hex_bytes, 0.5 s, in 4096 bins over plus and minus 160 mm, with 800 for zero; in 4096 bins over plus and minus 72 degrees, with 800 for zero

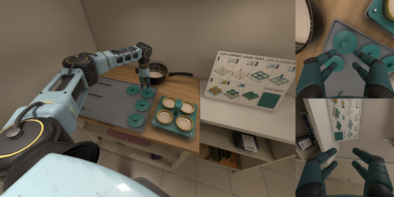R 538 382 83, 44 20 88, 9 -98 18, 36, tips 19 -26 131, 19 26 131, -19 26 131, -19 -26 131. L -22 492 554, 0 100 0, 15 0 -99, 39, tips 19 28 131, 19 -28 131, -19 -27 131, -19 28 131. Base. Head 32 49. Camera 1012, 0 75 66, 100 0 0

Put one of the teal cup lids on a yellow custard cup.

800800800800800800AE980080080080080080080080080080080080080980494A800800800A4E800800800800800800800800800800800800800800800800800
